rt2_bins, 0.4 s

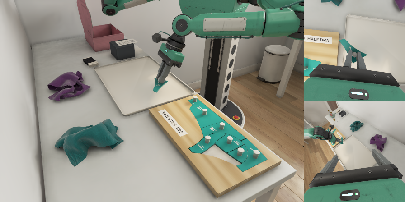R 501 -207 382, 60 49 -64, 59 -81 -7, 110. L 646 128 96, 37 -20 -91, -45 -89 2, 15. Base. Camera 1219 616 501, -60 -57 -56, -67 74 -3

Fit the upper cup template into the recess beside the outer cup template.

0 128 128 128 128 128 128 0 162 189 128 124 125 186 226 128 128 128
